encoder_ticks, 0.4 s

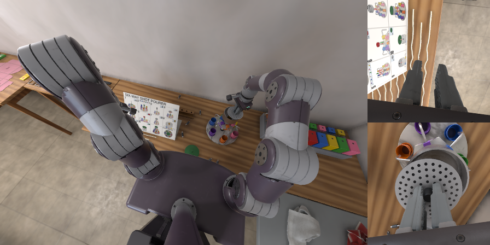R joints -3 28 30 76 0 47 63, 507 -166 296, 0 0 -100, 86 51 -1, 13. L joints 53 7 19 125 1 30 32, 233 416 327, 0 0 -100, -100 8 0, 22. Torso joints 880. Base. Camera 6 21 918, 47 14 -87, 29 -96 0
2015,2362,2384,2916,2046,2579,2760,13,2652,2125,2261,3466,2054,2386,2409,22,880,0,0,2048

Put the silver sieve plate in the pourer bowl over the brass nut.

2002,2406,2387,2887,2049,2558,2771,0,2653,2125,2261,3467,2055,2386,2407,22,880,0,0,2048
